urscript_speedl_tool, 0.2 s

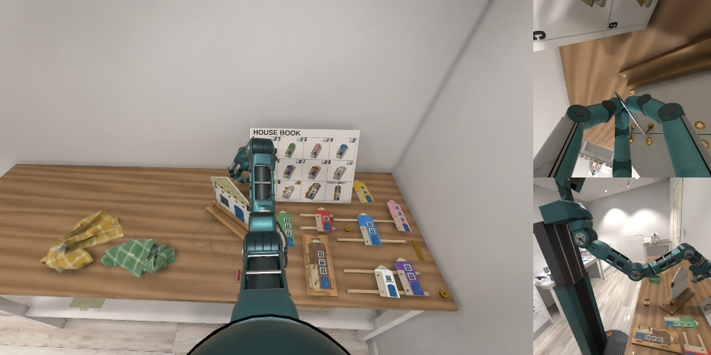R -106 592 573, -45 88 12, -21 3 -98, 3, tips 0 -8 153, 11 6 153, -7 4 153. Base. Camera 755, 0 72 69, 100 0 0

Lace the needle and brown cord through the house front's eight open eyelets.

speedl(in_tool([-0.007, 0.011, 0.004, 0.00, 0.00, 0.00]), a=5)
rq_move(255)
set_thumb([0.000, 0.000, 0.000])
set_index([0.000, 0.000, 0.000])
set_middle([0.000, 0.000, 0.000])
set_base([0.000, 0.000, 0.00])
